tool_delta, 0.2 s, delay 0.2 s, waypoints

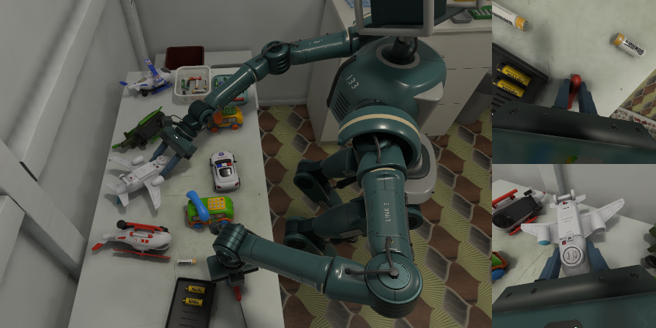R -263 822 634, -62 53 -57, -71 -8 70, 46. L -29 851 302, 0 100 0, 96 0 28, 18. Base. Camera 1614, 0 79 62, 100 0 0

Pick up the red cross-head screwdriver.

R500500500499500500491 L500500480500500500498 B500500500
